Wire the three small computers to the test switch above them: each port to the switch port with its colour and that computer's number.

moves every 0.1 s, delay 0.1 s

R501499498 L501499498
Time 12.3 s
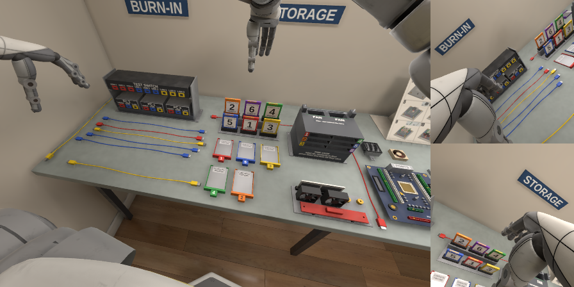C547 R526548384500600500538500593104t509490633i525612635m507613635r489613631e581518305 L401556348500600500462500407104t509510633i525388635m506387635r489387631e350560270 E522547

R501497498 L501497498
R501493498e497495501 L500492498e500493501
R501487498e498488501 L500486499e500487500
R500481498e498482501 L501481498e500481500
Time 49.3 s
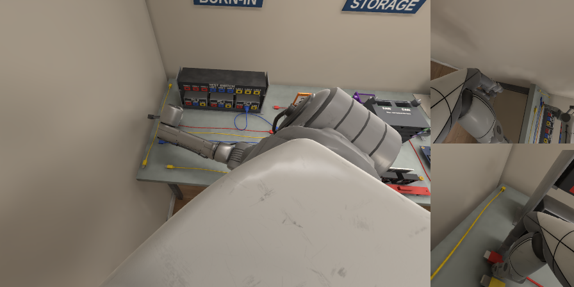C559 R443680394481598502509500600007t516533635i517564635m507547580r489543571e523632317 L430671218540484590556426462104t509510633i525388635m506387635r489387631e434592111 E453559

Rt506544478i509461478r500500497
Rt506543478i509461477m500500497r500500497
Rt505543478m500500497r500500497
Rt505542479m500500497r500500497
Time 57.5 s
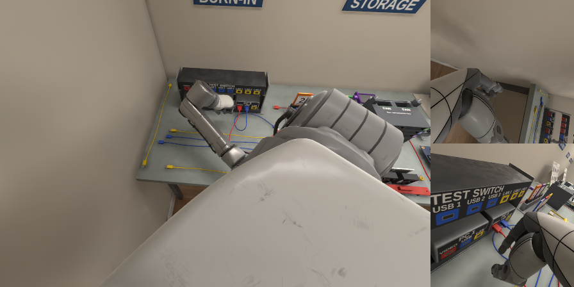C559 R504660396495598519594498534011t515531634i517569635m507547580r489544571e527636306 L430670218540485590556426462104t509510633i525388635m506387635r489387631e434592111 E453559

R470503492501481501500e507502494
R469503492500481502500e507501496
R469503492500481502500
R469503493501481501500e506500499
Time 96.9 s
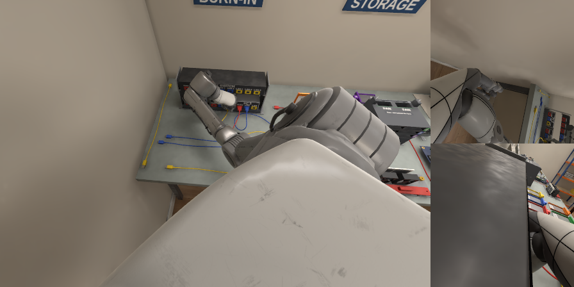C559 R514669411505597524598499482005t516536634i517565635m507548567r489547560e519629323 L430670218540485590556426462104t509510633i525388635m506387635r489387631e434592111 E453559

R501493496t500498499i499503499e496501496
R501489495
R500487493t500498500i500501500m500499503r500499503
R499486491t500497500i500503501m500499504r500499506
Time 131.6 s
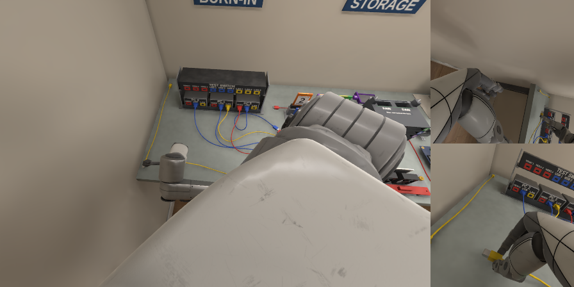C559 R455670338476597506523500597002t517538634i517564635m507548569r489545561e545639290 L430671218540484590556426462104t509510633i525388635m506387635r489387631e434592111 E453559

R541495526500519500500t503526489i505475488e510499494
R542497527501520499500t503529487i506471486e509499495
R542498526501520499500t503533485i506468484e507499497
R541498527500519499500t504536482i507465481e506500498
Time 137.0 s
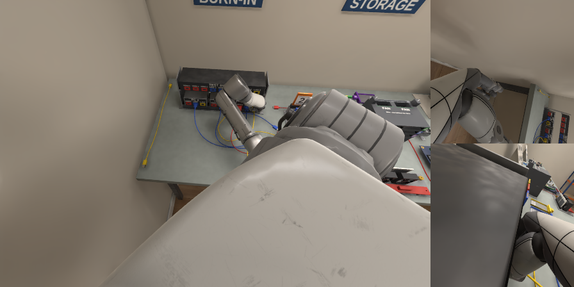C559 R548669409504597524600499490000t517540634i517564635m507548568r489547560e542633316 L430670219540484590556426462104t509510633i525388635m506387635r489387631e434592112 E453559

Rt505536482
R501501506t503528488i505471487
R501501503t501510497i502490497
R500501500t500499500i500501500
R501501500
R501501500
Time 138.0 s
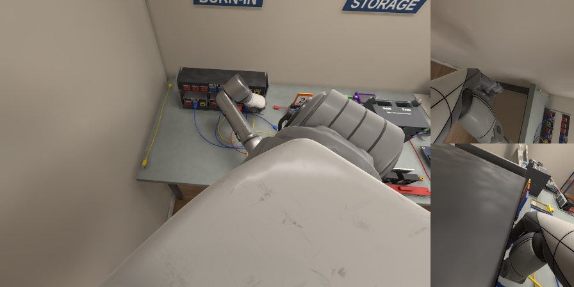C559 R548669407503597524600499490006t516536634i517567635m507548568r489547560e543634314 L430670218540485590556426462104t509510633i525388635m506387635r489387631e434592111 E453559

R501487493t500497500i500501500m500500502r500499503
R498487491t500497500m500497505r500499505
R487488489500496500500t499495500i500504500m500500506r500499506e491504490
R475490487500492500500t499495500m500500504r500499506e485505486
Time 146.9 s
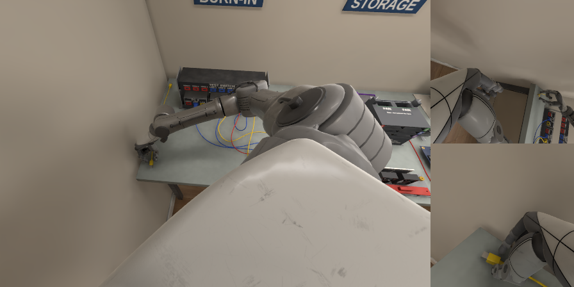C559 R424679340504595469401500487011t515531635i516570636m507547580r489544571e530602357 L430670218540485590556426462104t509510633i525388635m506387635r489387631e435592111 E453559

R501503500
hold
Rt500503500i500498500
Rt501506500i500494500
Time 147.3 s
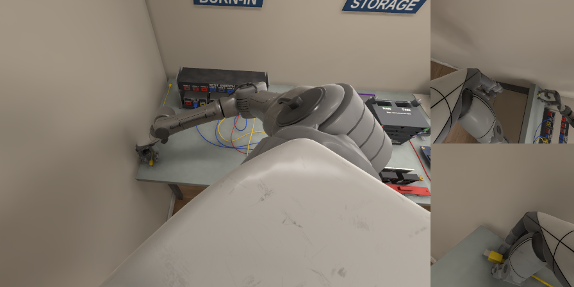C559 R424680340504595469401500487011t515531634i516570636m507547580r489544571e529603357 L430670218540485590556426462104t509510633i525388635m506387635r489387631e434592111 E453559

hold
Rt501507500i501494500
Rt501507500i501494500
Rt500503499i500498499
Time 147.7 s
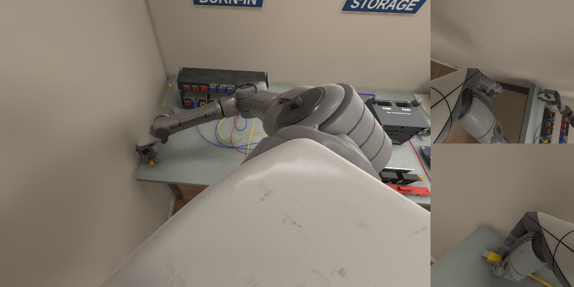C559 R424680340504595469401500487005t516535635i517564636m507547580r489544571e529602357 L430670218540485590556426462104t509510633i525388635m506387635r489387631e434592111 E453559

Rt502517494i502485494m500500498r500500499
Rt503531487i505472487m500500496r500500497
Rt505540480i507464480
Rt505539481m500500497r500500497
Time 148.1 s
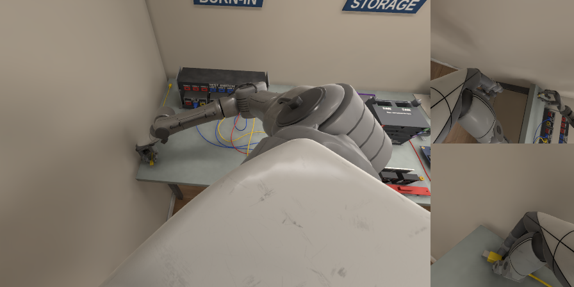C559 R424680340504595469401500487001t516537634i518562635m507547578r489544569e529603357 L430670218540485590556426462104t509510633i525388635m506387635r489387631e434592111 E453559

Rt505539481i507464480m500500497r500500497
Rt505538481m500500497r500500497
Rt505538481m500500497r500500497
R501498499t505538481m500500497r500501497
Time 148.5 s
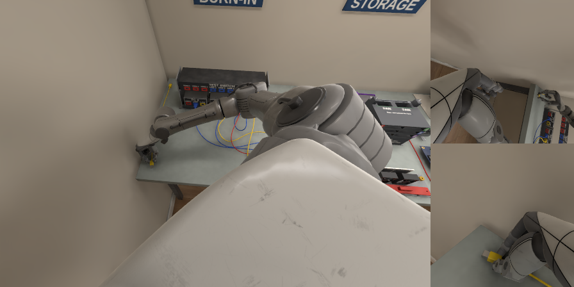C559 R424680340504595469401500487001t516538634i517562635m507547574r489544566e529603357 L430670218540485590556426462104t509510633i525388635m506387635r489387631e434592111 E453559

R501490500500501500500t505538481m500500497r500501497
R502480501500502500500t504531486i506470485m500500497r500501497
R504471503500504501500t502523491i504477490m500500497r500501497
R505464505500506502500t502518494i503482493m500500497
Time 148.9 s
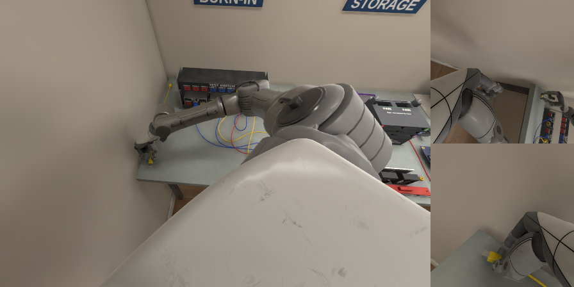C559 R424674340503595469401500489001t516538634i517562635m507548570r489545562e531601358 L430670218540485590556426462104t509510633i525388635m506387635r489387631e435592111 E453559

R505460506499510504500t502520493i503480492m500501497r500501498
R506461507498514506500t503524491i503476490r500501499
R507463508498515508500t503529488i504473487
R507466507498515509500t504532486i506470485
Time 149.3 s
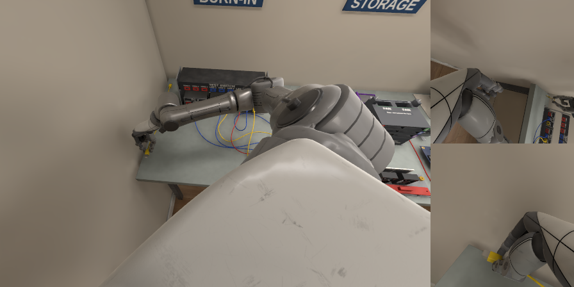C559 R426657343491595469400493507002t516537634i517562635m507549567r489546560e541599359 L430670218540485590556426462104t509510633i525388635m506387635r489387631e434592111 E453559

R507468506499516509500t504535483i507466482
R506468505500516509500t505538481i508463479m500500501
R506468505501516509500t505538481
R505469505501516509500t505538481
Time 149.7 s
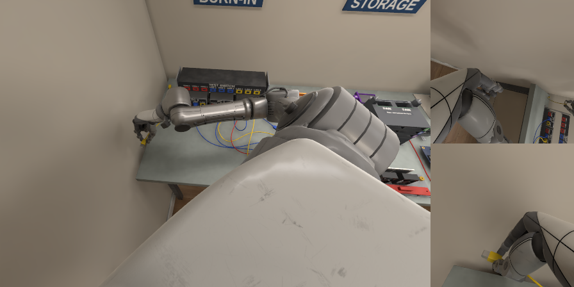C559 R427643347471592472407480530001t516538634i517562635m507549567r489546560e552605353 L430670218540485590556426462104t509510633i525388635m506387635r489387631e434592111 E453559

R505469505501517509500t505538481
R505469505502517509500t505538481
R505469504503516509500t505538481
R505469503504516508500t505538481
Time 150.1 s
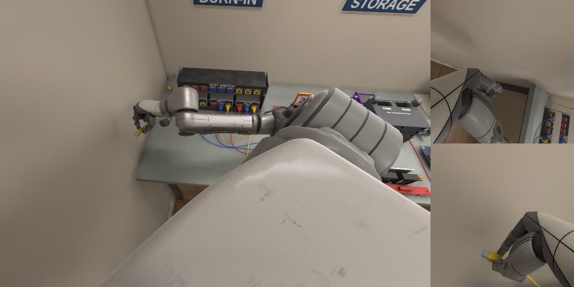C559 R429629350454587484420467551001t516538634i517562635m507549568r489546560e557615341 L430670218540485590556426462104t509510633i525388635m506387635r489387631e434592111 E453559

R504469503504516508500t505538481
R504469502504517508500t505538481
R504468501505517508500t505538481
R503467501506516508500t505538481
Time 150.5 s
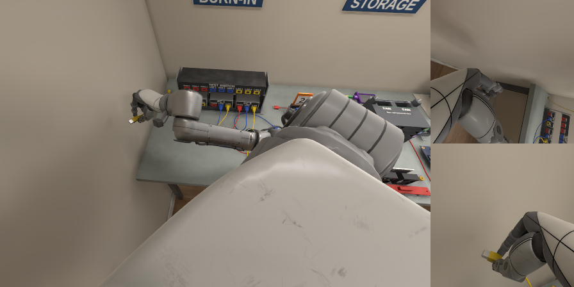C559 R430614352442581502440455566001t516538634i517562635m507549568r489546560e553625328 L430670218540485590556426462104t509510633i525388635m506387635r489387631e434592111 E453559

R502463501507515508500t505537481e474514480
R502458501508514508500t505537481e471510485
R502455501509513509500t505537481e468508488
R501454501510513509500t505537482e465506490
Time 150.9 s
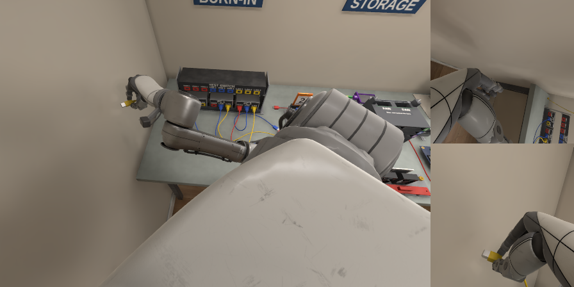C559 R431597354435572524462442572001t517538634i517562635m507549568r489546560e542632319 L430671218540485590556426462104t509510633i525388635m506387635r489387631e434592111 E453559

R501453499510513509500t505537482e462503493
R501453498510513508500t505537482e461500496
R500455499511513508500t505537482e461497499
R499457499511512507500t505537482e462495501
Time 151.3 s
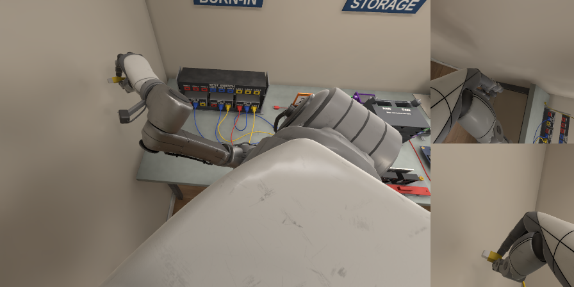C559 R431576355433558547484428567001t516538634i517562635m507549568r489546560e527633316 L430671218540485590556426462104t509510633i525388635m506387635r489387631e434592111 E453559

R500461499509511506500t505537482e467491509
R501465499508510505500t505537482e476485522
R501470500507508504500t505537482e480485521
R501475501506506503500t505537482e481490511
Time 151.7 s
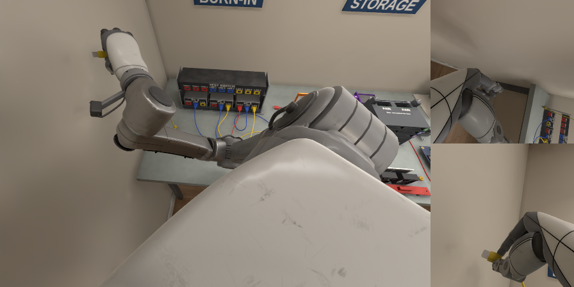C559 R431559355438545564500418558001t516538634i517562635m507549568r489546560e513629321 L430671218540484590556426462104t509510633i525388635m506387635r489387631e435593111 E453559

R501481500505505502500t503531486i506469484m500500499e484493506
R501485500503503501500t502523492i504476490m500501498r499501499
R501491500501501501500t501517494i503481493m500501499
R502497500t502518494r500501500
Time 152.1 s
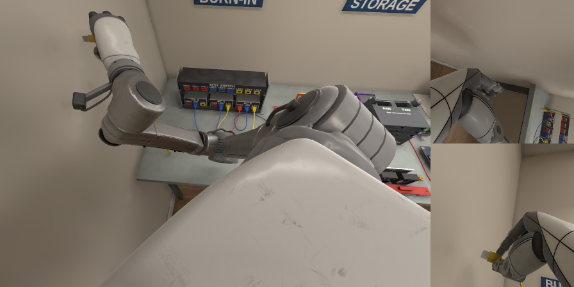C559 R431551355441540570506415553002t516537634i520562636m507549566r489547559e506625325 L430670218540484590556426462104t509510633i525388635m506387635r489387631e435592111 E453559

Rt502519494r500500501
Rt502519494m500499501
Rt502519494i503482493
Rt502519493
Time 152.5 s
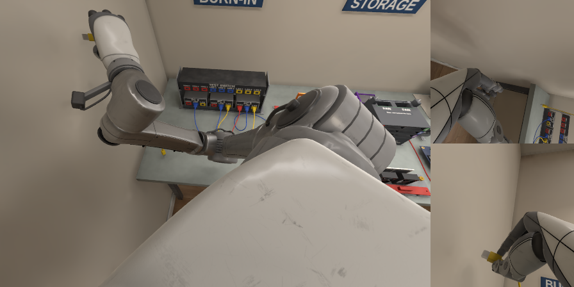C559 R431551355441540570506415553003t516537635i517562636m507549567r489547560e505625324 L430670218540485590556426462104t509510633i525388635m506387635r489387631e435592111 E453559

Rt502519493
Rt502519494
Rt502519494
Rt502519494
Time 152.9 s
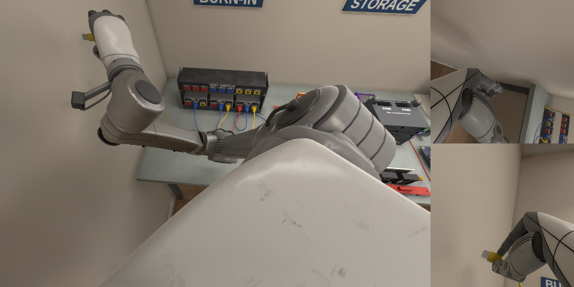C559 R431551355441540570506415553002t516537635i517562636m507548567r489547560e505625325 L430670218540485590556426462104t509510633i525388635m506387635r489387631e435592111 E453559

Rt502519494
Rt502519493
Rt502519493
Rt502519494
